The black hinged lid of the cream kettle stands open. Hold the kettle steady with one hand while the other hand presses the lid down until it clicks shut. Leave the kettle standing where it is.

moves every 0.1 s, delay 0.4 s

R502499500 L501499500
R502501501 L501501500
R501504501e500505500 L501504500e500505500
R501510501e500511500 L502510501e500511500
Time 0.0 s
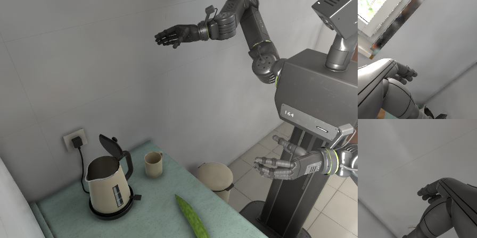C538 R489578457425531441438500579081t513490603i518589604m503590605r489590602l476588586e567565532 L553610362423505563563495577081t513510603i518411604m503411605r489410602l476412586e654657332

R501516500e500517500 L502516501e500517500
R502522500e499522500 L502522500e500522500
R502527500e499526500 L501527500e502527501
R502532500e498529501 L501532500e504530503
R501530501e499528500 L501531501e503529502
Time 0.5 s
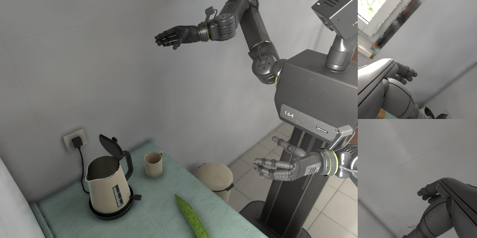C538 R489581457425531441438500579081t513490603i518589604m503590605r489590602l476588586e567568532 L553613362423505563563495577081t513510603i518411604m503411605r489410602l476412586e655660332

R501528501e499527500 L502529501e502528501
R502526501e500527500 L502527501e500527500
R502527500e500527500 L502527500e500527500
R502527500e499528500 L501527500e500528500
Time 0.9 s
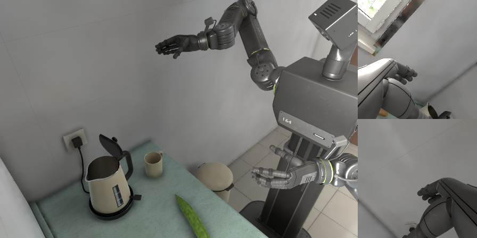C538 R489590457425531441438500579081t513490603i518589604m503590605r489590602l476588586e567577532 L553621362423505563563495577081t513510603i518411604m503411605r489410602l476412586e655669333

R501526500e500527500 L501526500e499527500
R501527500e500527500 L501527500e500527500
R501526501e500527500 L501526501e499527500
R502525501e500527500 L502525501e499526500
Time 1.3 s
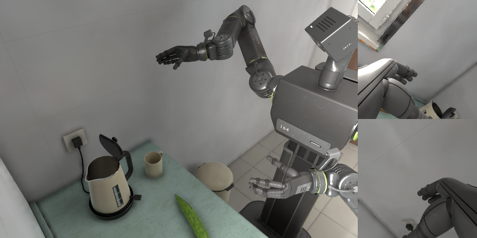C538 R489599457425531441438500579081t513490603i518589604m503590605r489590602l476588586e567586532 L554631362423505563563495577081t513510603i518411604m503411605r489410602l476412586e656678333

R502526500e500527500 L501526501e500527500
R502525500e500527500 L501525500e500527499
R501526500e500527500 L501527500e500527500
R501526500e500527500 L501527500e500527500
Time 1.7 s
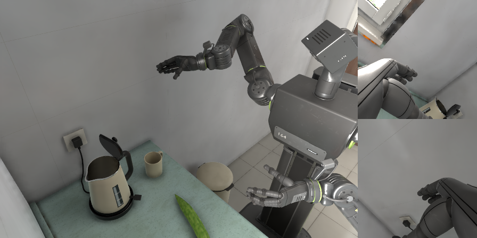C538 R489608457425531441438500579081t513490603i518589604m503590605r489590602l476588586e567595532 L553640362423505563563495577081t513510603i518411604m503411605r489410602l476412586e656687333

R501527501e500527500 L502527500e500527500
R502526501e500527500 L502526500e500527500
R502526501e500527500 L502526500e500527500
R502526500e500527500 L501526501e500527500
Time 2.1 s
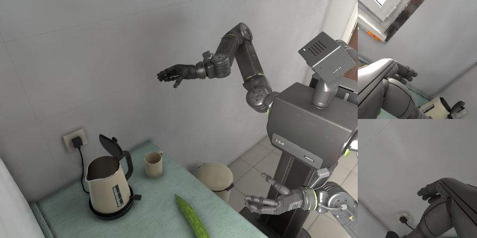C538 R489617457425531441438500579081t513490603i518589604m503590605r489590602l476588586e567604532 L553648362423505563563495577081t513510603i518411604m503411605r489410602l476412586e655696333

R501527500e500527500 L501527501e500527500
R501527500e500527500 L501527501e500527500
R501526500e500527500 L501526500e499527499
R502522501e502527499 L501523500e497526498
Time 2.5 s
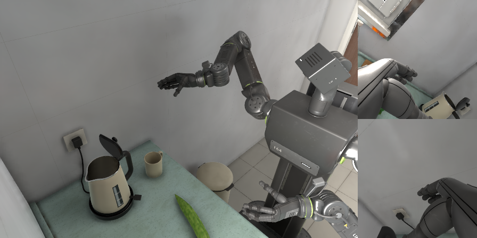C538 R489626457425531441438500579081t513490603i518589604m503590605r489590602l476588586e567613532 L554657362423505563563495577081t513510603i518411604m503411605r489410602l476412586e656705333

R502517501e502523499 L501518500e496522497
R501511500e502516499 L501511500e497515498
R501506500
hold
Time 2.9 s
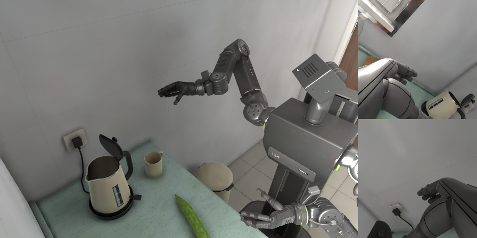C538 R489635457425531441438500579081t513490603i518589604m503590605r489590602l476588586e567622532 L553666362423505563563495577081t513510603i518411604m503411605r489410602l476412586e655714333

hold
hold
hold
Lt508496501i500497499m500499500
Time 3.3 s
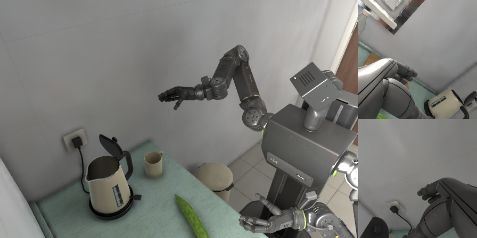C538 R489639457425531441438500579081t513490603i518589604m503590605r489590602l476588586e567626532 L553670362423505563563495577081t513510603i518411604m503411605r489410602l476412586e654718332

Lt533475500i501490495m500490498r500496499
Lt549450488i503477486m500482496r499488495l498496498
Lt540430470i504473480m500468485r497481490l494491493
Lt505426460r497478487l491487488
Lt486448470i502490490m500482487r497486490
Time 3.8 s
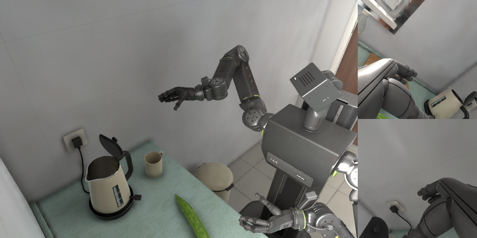C538 R489639457425531441438500579081t513490603i518589604m503590605r489590602l476588586e567626532 L553670362423505563563495577081t524504605i518408603m503408605r489409602l476412586e654718332

Lt481474484m500491492r498488489
Lt489492496i501496496
Rt500501500i500499500m500499500r500499500l500499500 Lt495497499l499497497
R499502500t500506501i500494501m500493500r500493500l500495503 L500500503498501500500t497498500i500499499
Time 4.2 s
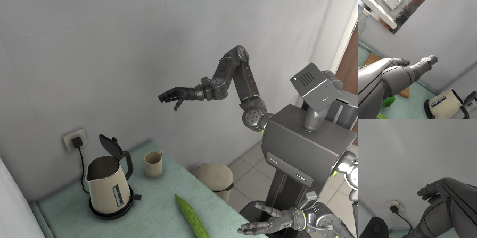C538 R489639457425531441438500579081t513490603i518589604m503590605r489590602l476588586e567626532 L553670362423505563563495577029t559422566i521384587m503376590r486385589l469402578e654718332

R496505500501498499500t500511501i500489501m500488500r500488500l500492504 L499499505495502501500i500499499
R491512500503497498500t500515501i500486501m500488500r500488500 L496499511489505501500l499498498
R485518499504495496500t500513500i500488500m500488500r500488500l501492503 L494498516484507501500l499498498
R481523498505494496500t500512500i500489500m500488500r500488500l500492502 L492497520480509501500t501500500i500499499
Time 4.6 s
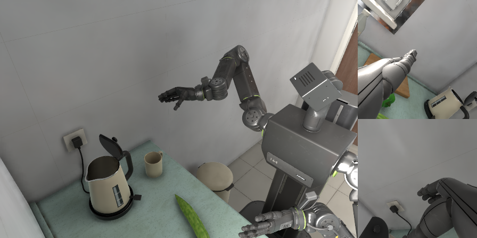C538 R489639457425531441438500579081t513492604i518586605m503588605r489588602l476586587e567626532 L553670362423505563563496577025t548413562i522381584m503371586r485379582l467398574e654718332

R479525498506493495500t500506500i500498500m500497500r500493500l500492502 L491497522478509501500l500499498
R479526498506493495500t500501500i500500499m500499500r500499500 L490497523478510501500l500500499
R480526498506493495500t500501500i500499500m500499500r500499500l500496500 L491497523478510502500t499500500i500499499l500501500
R480526498505493495500t501512498i500492499m500495499 L491497523477510502500
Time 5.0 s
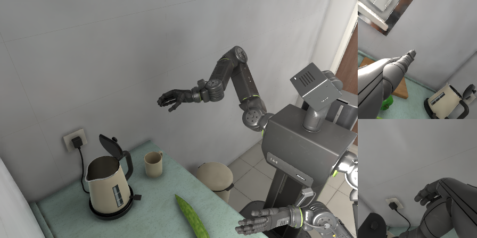C538 R485644457429536439435499576050t513508605i518570606m503572605r490571602l477576591e564627532 L551670367427514567568508573024t547413563i522381583m503371586r485378582l466396571e652715330

R479526497506493495500t500502500i500497500m500497500r500498500 L491497523477510502500l500500501
R479526497506494495500 L490498523477510501500i500500499l500500501
R479526496506494495500 L490499523478510501500
R479526496505494495500m500499500 L490499523478510501500
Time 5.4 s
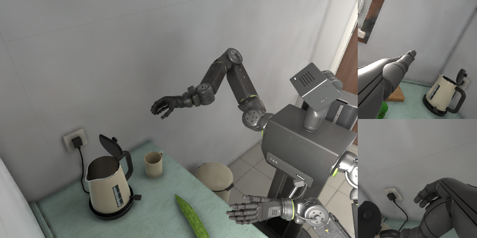C538 R476655456438545436428499569038t513516604i518565605m503568605r490568602l477569592e559630532 L548670376435532569576529558025t546413562i522380582m503371586r485378582l466397571e646709326

R479526496505493495500 L490499523478510501500i500501500
R480526495506493495500 L490500523477510501500
R480526494506493495500e480506491 L490501523477510502500i500501500
R480526493506493495500 L490502523477510502500i501496495
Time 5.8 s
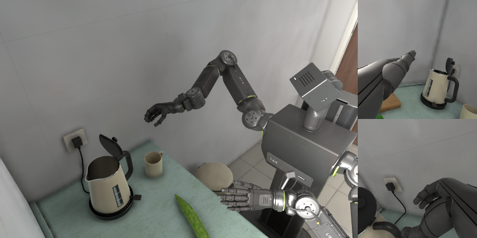C538 R470663454444552435424499564042t513513605i518567605m503567605r490567602l477569592e553632530 L544670382441547566581541543024t546413562i522381584m503371586r485378582l466397572e638702324

R480526493506493495500 L490502523478510502500e476474499
R481525492506493495500 L490503522478510501500e476473501
R482525491505493496500 L489505522477510501500i500497496e476474502
R483524489504495496500 L490507520478509501500
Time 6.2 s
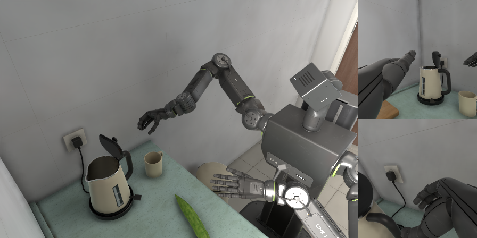C538 R463672452453560435418499558042t513512605i518567605m503567605r490567602l477569592e546635528 L541671390447562558583551521023t546413562i522384587m503371586r485378582l466397572e629695323

R485523488503496498500 L490508518480508502500
R488518489502498499500 L491510516485506501500
R493512491 L492511513492504501500
R497506495 L494509509
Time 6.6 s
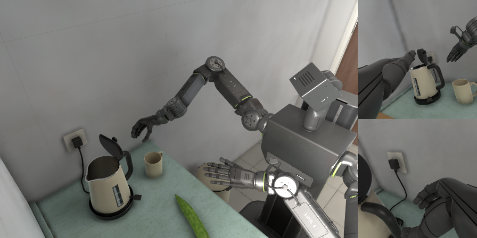C538 R456681450462566435414501551042t513512605i518567605m503566605r490567602l477569592e539638525 L537673397453575546584554498024t546413562i522382584m503371586r485378582l466397572e621686324

R500502497500500500500 L497505505
hold
hold
hold
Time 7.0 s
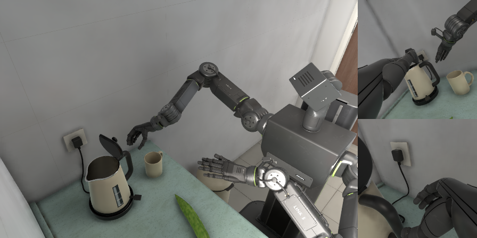C538 R453686446464568436413501550042t513512605i518567605m503566605r490567602l477569592e533644523 L534677401454580538583554486024t546413562i522382584m503371586r485378582l466397572e616684326

hold
hold
R503498500 L503499500i500501500
hold
Li500497496
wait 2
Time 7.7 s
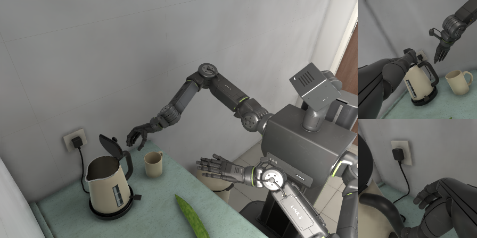C538 R453686446464568436413501550042t513512605i518567605m503566605r490567602l477569592e533644523 L533678402454580539583554486024t546413562i522382584m503371586r485378582l466397572e616685326

R499502494
R495506488
R492511483 Li500501500
R489513481
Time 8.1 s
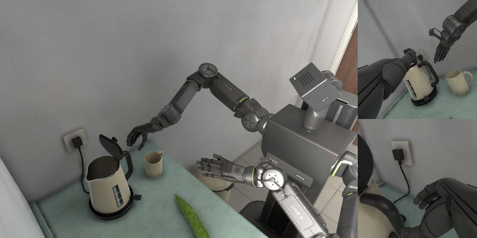C538 R453686446464568436413501550042t513512605i518567605m503566605r490567602l477569592e533644523 L534677402454580539583554486024t546413562i522382585m503371586r485378582l466397572e616685326

R489514480
R490512481 Li501496495
R493510483
R496507485
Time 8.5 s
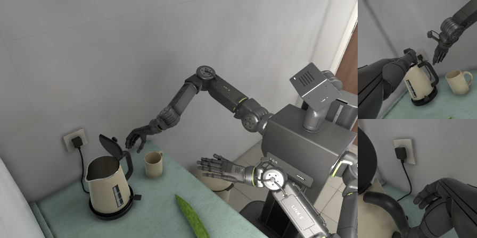C538 R451689442464568436413501550042t513512605i518567605m503566605r490567602l477569592e528650520 L534677402454580538583554486023t546413562i522383586m503371586r485378582l466397572e616685326

R504504487499503501500
R513501486500506500500
R521499482500509500500
R525498478500511500500
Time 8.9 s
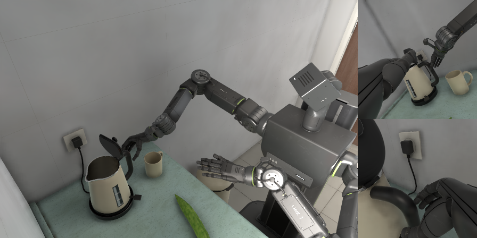C538 R447693436464568436413501550042t513512605i518567605m503566605r490567602l477569592e524648514 L534677402454580538583554486024t546413562i522382585m503371586r485378582l466397572e616685326

R525498475500513500500m500499500
R522499474500513500500
R518499475500513500500
R515500477500511500500r500499500
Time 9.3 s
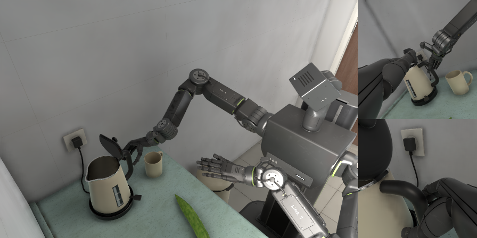C538 R452694430458568439418501557042t513512605i518567605m503567605r489568602l477569592e521643508 L533677402454580538583554486024t546413562i522382585m503371586r485378582l466397572e616685326

R511499482500509500500r500498500
R508499486500506500500
hold
R503499497
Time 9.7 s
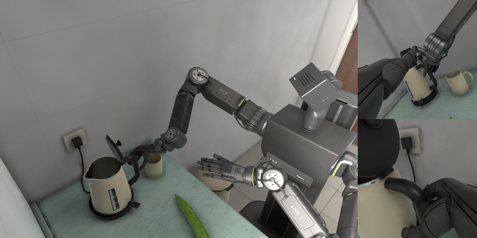C538 R457694423450568446428501569042t513512605i518567605m503567605r489568602l477569592e518636495 L534677402454580539583554486024t546413562i522382585m503371586r485378582l466397572e616685326

R502497506e503496502
R503492514500500501500r501498499e508491509 L500499500
R509481519503497503500r501498499 L494500503
R516470521507493506500r501500500e516493530 L484501507
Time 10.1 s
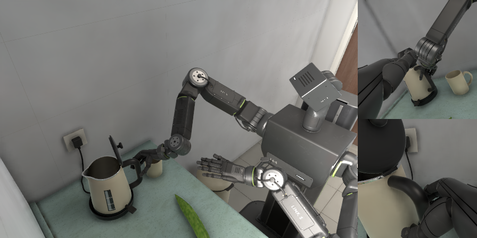C538 R459694419447568449431501573042t513512605i518567605m503567605r489568602l477569592e518634489 L534677402454580539583554486024t546413562i522382584m503371586r485378582l466397572e616685326

R518456519510490508500r500501501e519493534 L469503513i500501500
R515445514513488510500e521491532 L455504518
R508438507514487511500e522486523 L445506521i500497496
R501435500514487512500e521482513 L441508522
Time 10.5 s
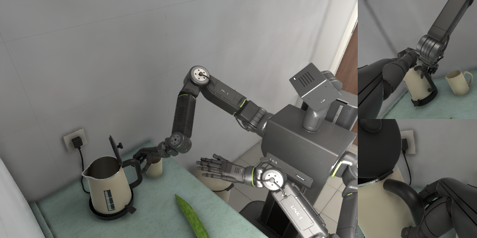C538 R460690423447568449430499572042t513512605i518567605m503567605r490566602l477569592e521631495 L532678402454580539583554486024t546413562i522382584m503371586r485378582l466397572e614685327

R494437493514487512500 L440509522
R489442488512488511500 L440509523e462490539
R487457487509491508500 L441510523e464480539
R488474488 L442512523i500501500e466468539
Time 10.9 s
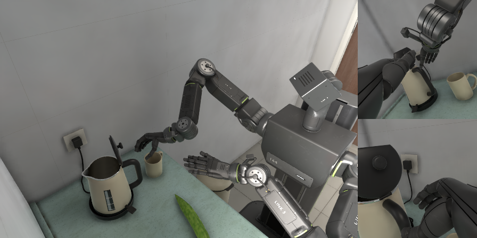C538 R464673428446569451422481560042t513512605i518567605m503567605r490567603l477569592e528627504 L517679408455580539583554485023t546413562i522383586m503371586r485378582l466397572e602684336

R492488491 L445515521e470466540
L451516518i500497497e475470540
R500497498 L464515512e481480534
L478513507e488490524
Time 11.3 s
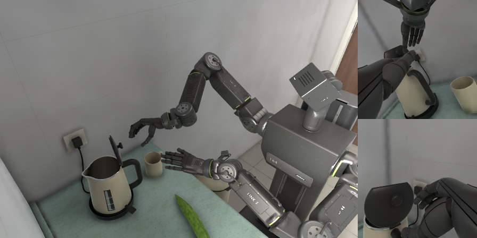C538 R460655424445569454418465546042t513512605i518567605m503567605r490567603l477569592e532621502 L495683417455580539583553485024t546413562i522382585m503371586r485378582l466397572e590678349

L490508503i500500499
L497505500i500500499
hold
Li500501500
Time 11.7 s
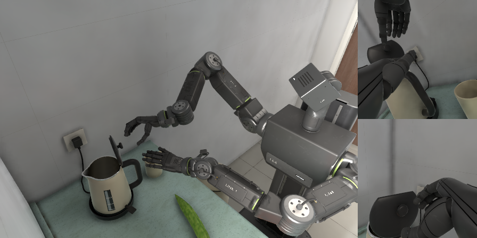C538 R458654423444569454418465546042t513512605i518567605m503567605r490567603l477569592e532621501 L481689422455580539583554485025t546413562i522380583m503371586r485378582l466397572e583670360

Li501497496
Li501497496
L500500501
L497502502
